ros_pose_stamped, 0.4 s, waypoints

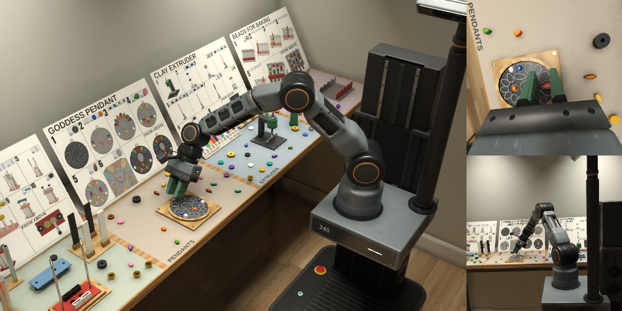R 432 -442 835, 58 0 -82, 0 -100 0, 21. Base. Camera 1399 518 1879, -66 -50 -56, -60 80 0
pose: {position: {x: 0.4316, y: -0.4416, z: 0.8346}, orientation: {x: 0.953, y: 0.002, z: 0.303, w: 0.001}}
gripper: {position: 0.0210}
base: {forward: 0.0000, left: 0.0000, turn_left: 0.000}

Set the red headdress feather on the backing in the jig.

pose: {position: {x: 0.4311, y: -0.4416, z: 0.8303}, orientation: {x: 0.954, y: 0.002, z: 0.301, w: 0.001}}
gripper: {position: 0.0190}
